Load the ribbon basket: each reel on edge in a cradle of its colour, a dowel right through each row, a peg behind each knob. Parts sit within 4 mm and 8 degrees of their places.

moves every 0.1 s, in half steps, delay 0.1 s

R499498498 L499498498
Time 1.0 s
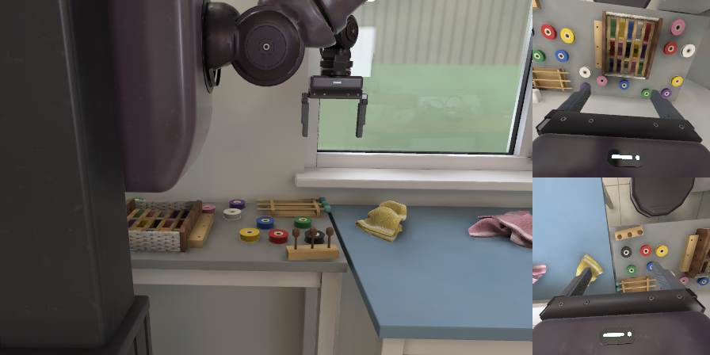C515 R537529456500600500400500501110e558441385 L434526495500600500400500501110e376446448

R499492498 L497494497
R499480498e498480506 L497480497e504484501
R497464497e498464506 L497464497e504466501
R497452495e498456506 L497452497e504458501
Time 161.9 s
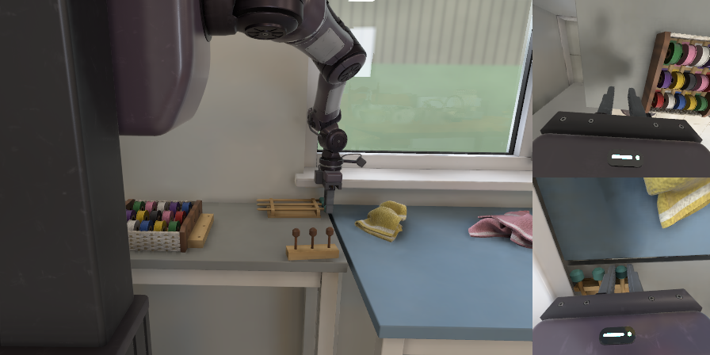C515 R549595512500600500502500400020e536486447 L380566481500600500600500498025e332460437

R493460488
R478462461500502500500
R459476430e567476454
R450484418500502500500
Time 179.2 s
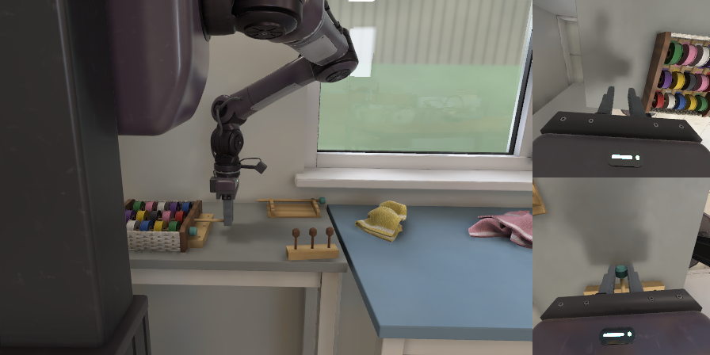C515 R475592479501600500497500400020e532486449 L380566481500600500600500498025e332460437

R452498499
R461498497
R471498498
R478498498
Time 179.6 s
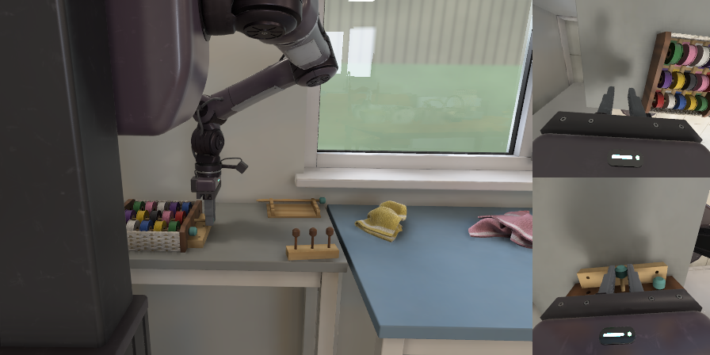C515 R464592479501600500497500400020e524489452 L380566481500600500600500498025e332460437

R484500500
R488500499
R490498497
R490498497
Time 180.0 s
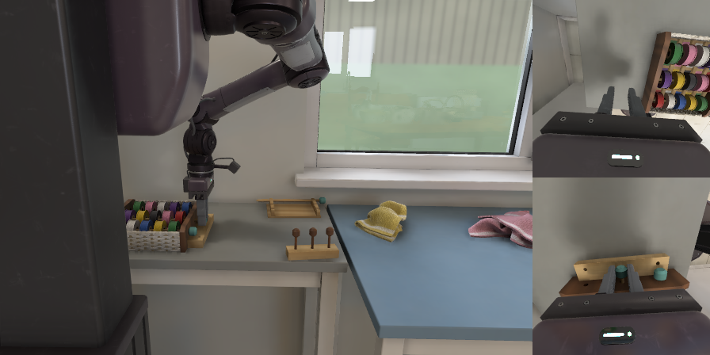C515 R459592479500600500497500400020e520489453 L380566481500600500600500498025e332460437

R490498499
R492498500e486496504
R496498499e491494504
R499498498
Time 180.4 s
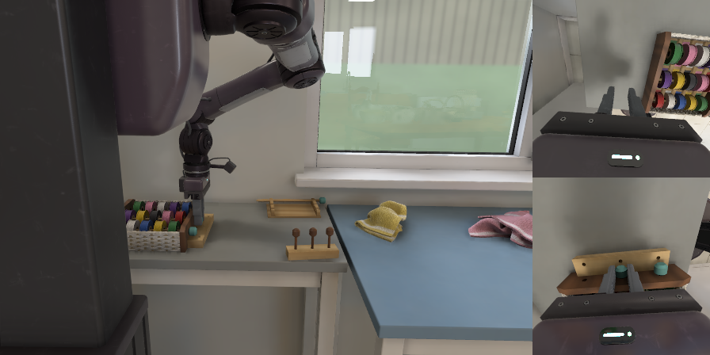C515 R457592479501600500497500400020e518489454 L380566481500600500600500498025e332460437

hold
hold
R501500496499500502510
R501500496499500502508
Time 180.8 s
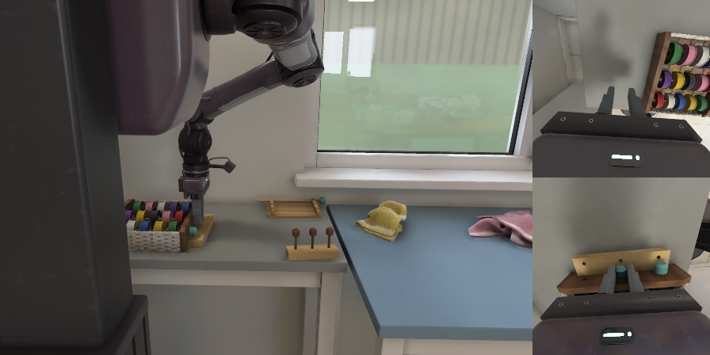C515 R457592479501600500497500400020e517489454 L380566481500600500600500498025e332460437

R501498498
R501498498
R509486505502500499500
R523464513504500499500
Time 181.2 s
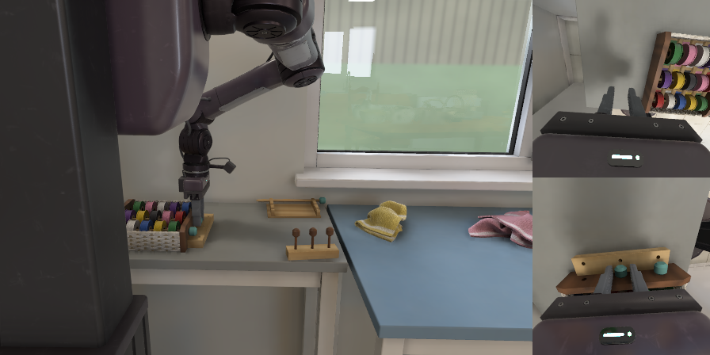C515 R457592479500600500497500400030e518489454 L380566481500600500600500498025e332460437

R544458529506500500500
R567472550511498499500
R580486562513498499500
R584494565512498501500
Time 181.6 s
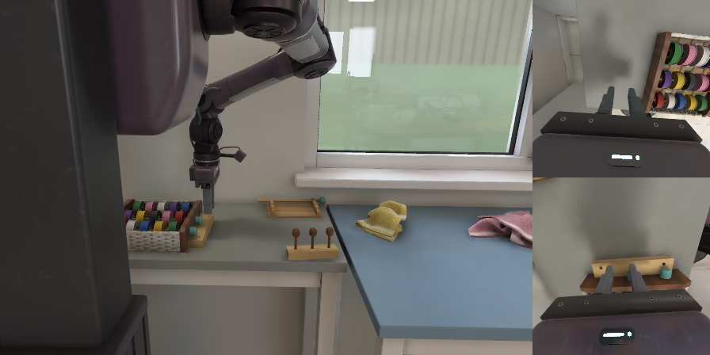C515 R465585486501600505498505400028e525484453 L380566481500600500600500498025e332460437

R583496567514498502500
R583496567515498500500e535484485
R581496566515498500500e529486487
R581496566515498500500e524492488
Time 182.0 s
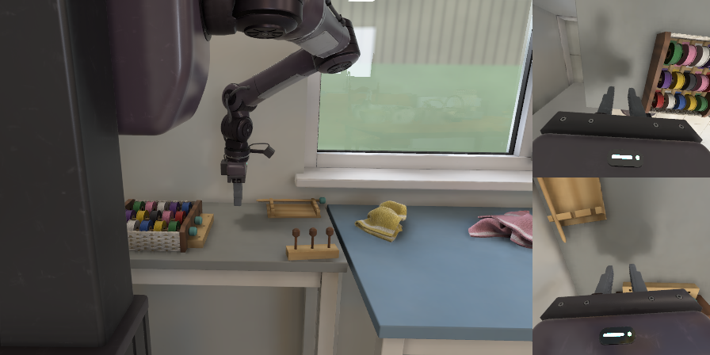C515 R484584501500599515500515401028e535481449 L380566481500600500600500498025e332460437

R582496564515498500500
R581496566515498500500
R581498566515498500500
R581502566514498502500
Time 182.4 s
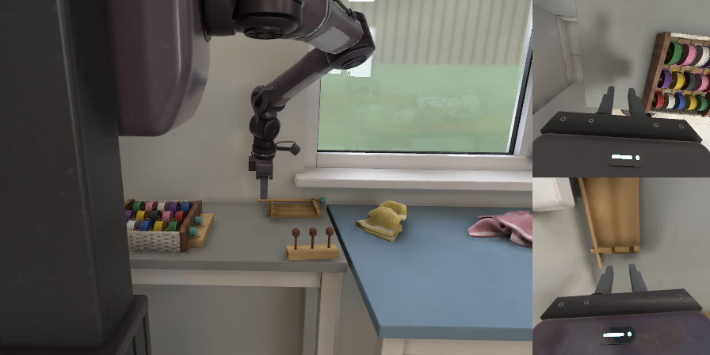C515 R502583516500597525501525403028e541479446 L380566481500600500600500498025e332460437

R570508555512498501500
R548516536508498500500
R526518520
R509516507502500499500
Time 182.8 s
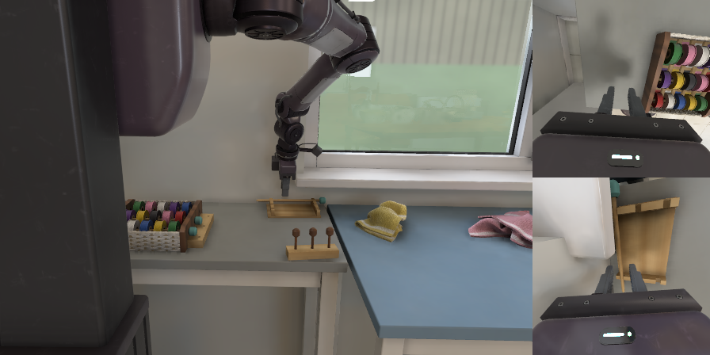C515 R517586528499594533503533406028e542482444 L380566481500600500600500498025e332460437

R500508500
R499504496
hold
hold
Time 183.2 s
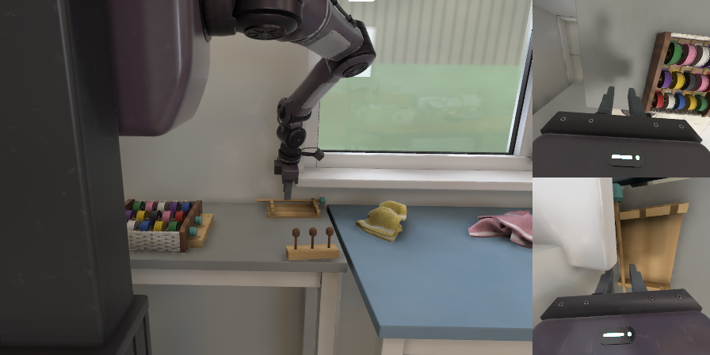C515 R519588529499594534503534406028e541483445 L380566481500600500600500498025e332460437

hold
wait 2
R499496496
hold
hold
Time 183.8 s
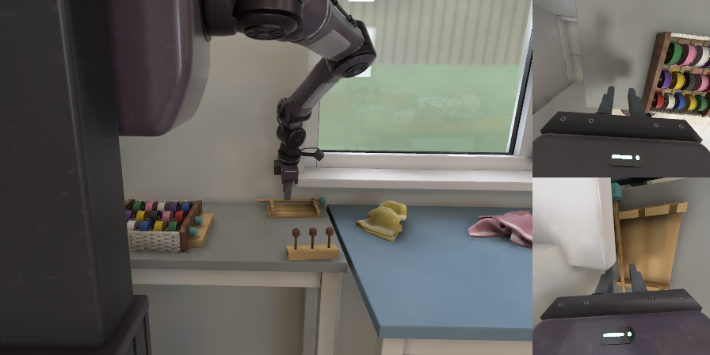C515 R518588529499594534503534406028e541483445 L380566481500600500600500498025e332460437

hold
R499508502500500500491
R499518504
R498522506
R498520506
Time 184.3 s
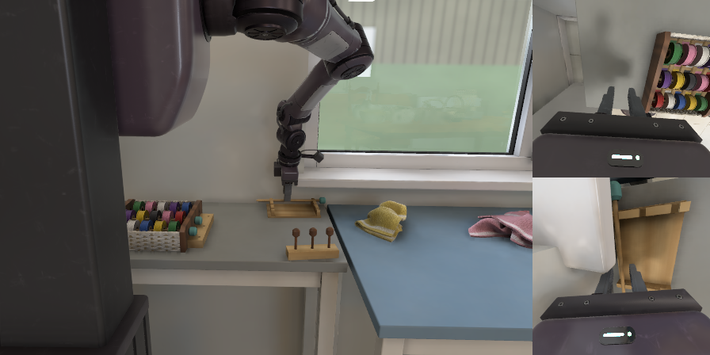C515 R518591530499594534503534406028e540485445 L380566481500600500600500498025e332460437

R499516502
R499508502
hold
hold
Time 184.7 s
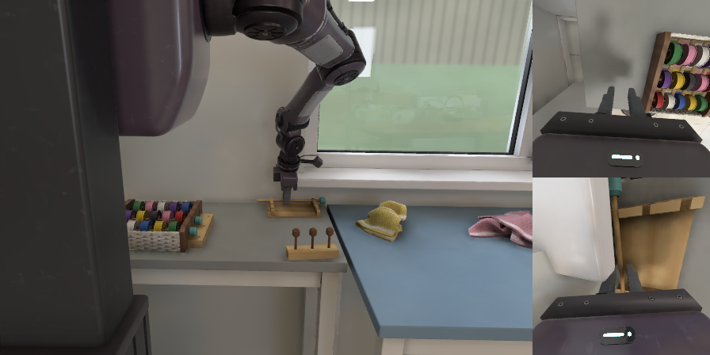C515 R518594531499594534503534406019e537487447 L380566481500600500600500498025e332460437

hold
R501498496502500501481
hold
hold
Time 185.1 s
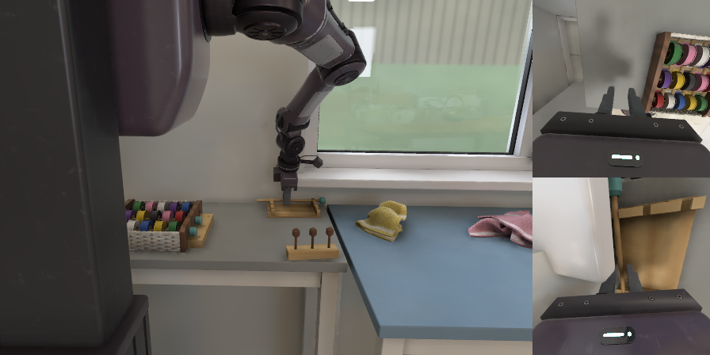C515 R518594531499594535503535406019e537487446 L380566481500600500600500498025e332460437

hold
hold
hold
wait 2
R500484492
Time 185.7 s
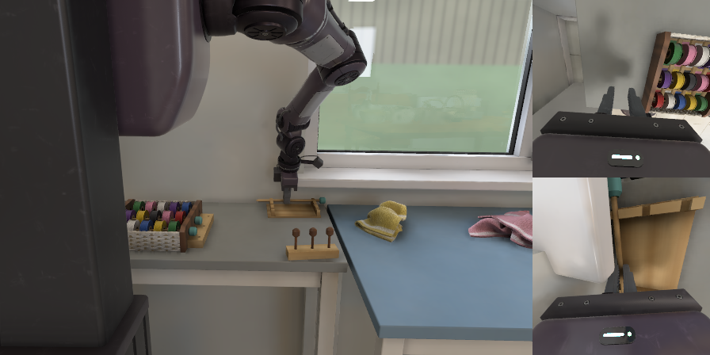C515 R518594531499594535503535406006e537487446 L380566481500600500600500498025e332460437

R500470479498500499500e513476497
R502474447492500500500e529472487
R505486416485500500500e537478479
R504494418485500500500
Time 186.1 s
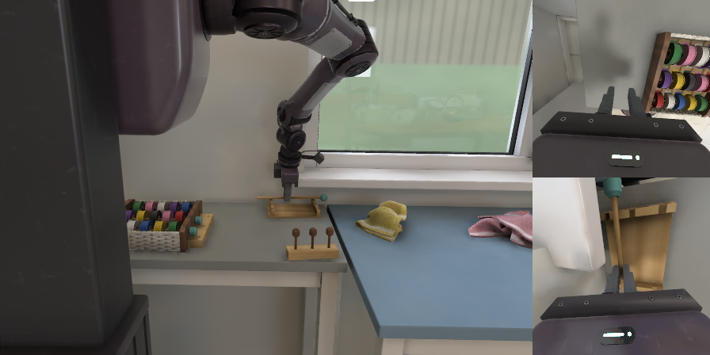C515 R519590523499595531503531405006e542483444 L380566481500600500600500498025e332460437

R503498438488500499500
R501504461492500500500
R500508479496500501500
hold
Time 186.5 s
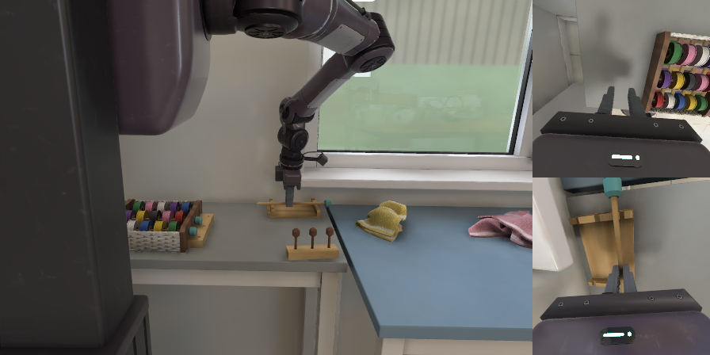C515 R519591512499597523503523403006e548481440 L380566481500600500600500498025e333460437

R501500496
hold
hold
R499506498
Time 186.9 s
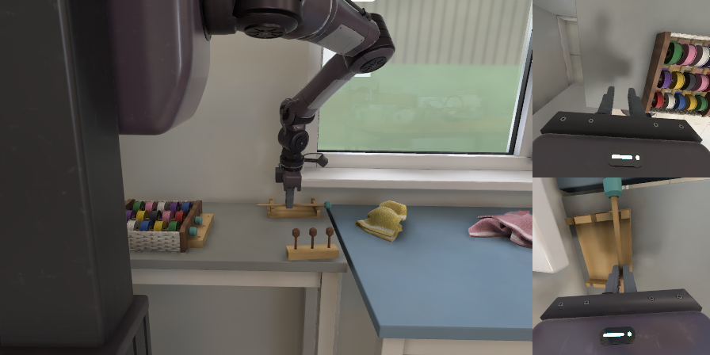C515 R519591511499597523503523403006e548481440 L380566481500600500600500498025e332460437

R499514498
R499514498
R499508498
R501502498
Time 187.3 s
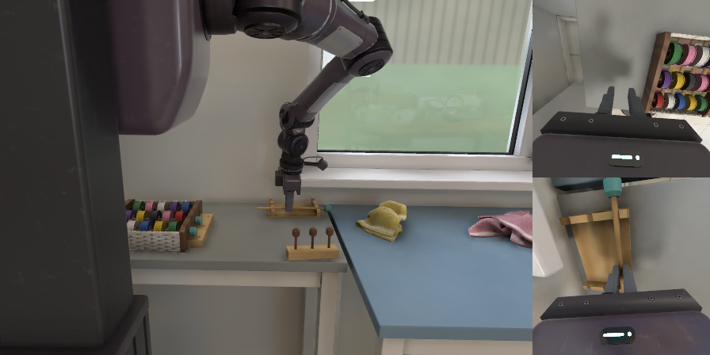C515 R519594511499597523503523403006e547482440 L380566481500600500600500498025e332460437

hold
hold
hold
R499498498500500500524
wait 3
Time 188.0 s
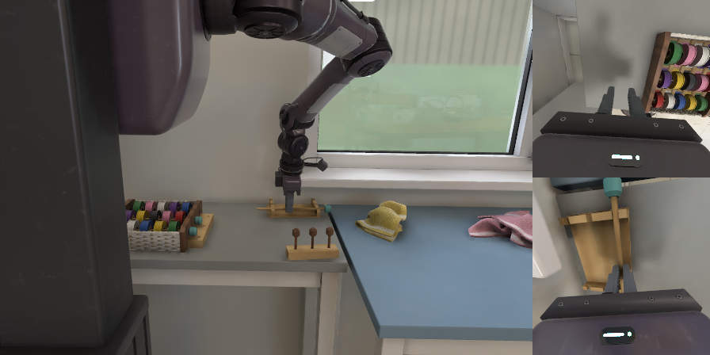C515 R519594511499597523503523403006e547483440 L380566481500600500600500498025e332460437

hold
hold
R507486496498500499500
R521464493496500499500
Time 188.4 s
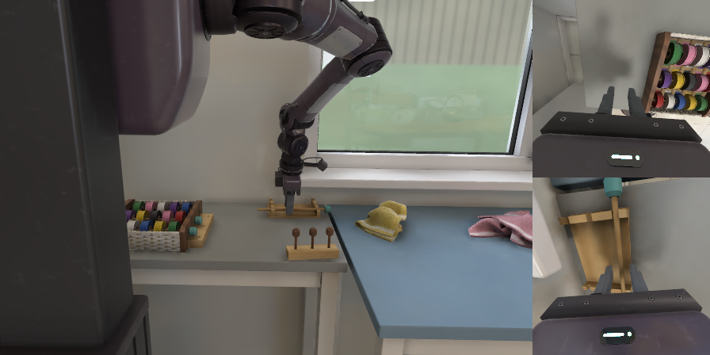C515 R519594511499597523503523403030e547483440 L380566481500600500600500498025e332460437

R545454494490500499500
R574464496484500500500
R593476501477500500500
R600486505475500499500
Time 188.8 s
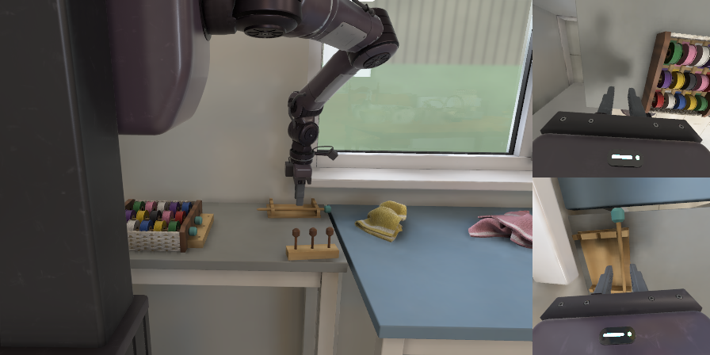C515 R529586510500599515503515401030e550479439 L380566481500600500600500498025e332460437

R583496507482500499500
R557508504488500499500
R534514499494500498500
R513514497
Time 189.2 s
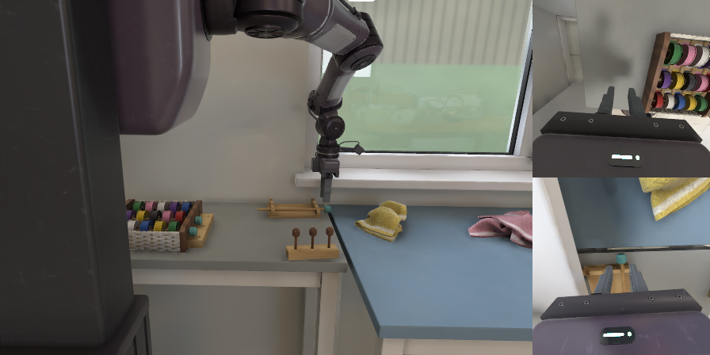C515 R547586512499600501503501400030e542480444 L380566481500600500600500498025e333460437

R501510496
hold
hold
hold
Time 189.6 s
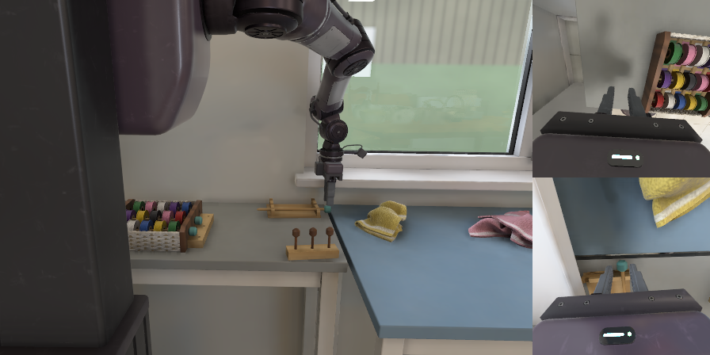C515 R549589512500600500503500400030e540483446 L380566481500600500600500498025e332460437

hold
R499508496
R500518494500498500500
R498524493
R499522496
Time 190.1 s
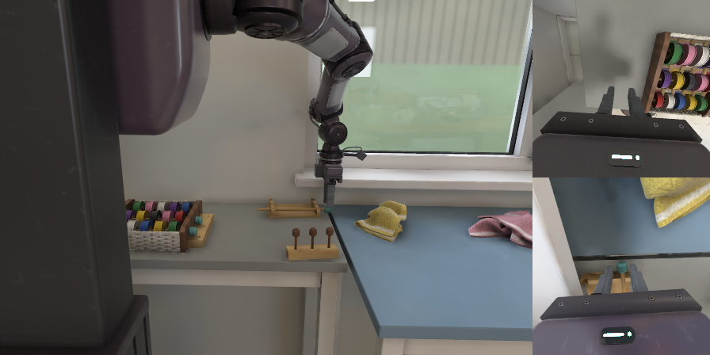C515 R549591512500600500504500400030e539484446 L380566481500600500600500498025e332460437

R499516496
R499508496
hold
hold
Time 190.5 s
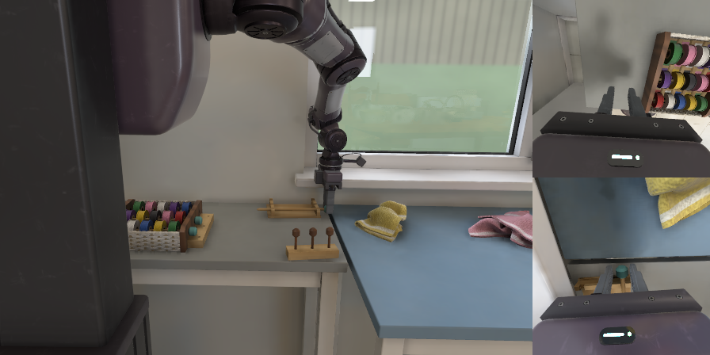C515 R549595512500600500504500400030e536487447 L380566481500600500600500498025e332460437

hold
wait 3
R498496493
hold
hold
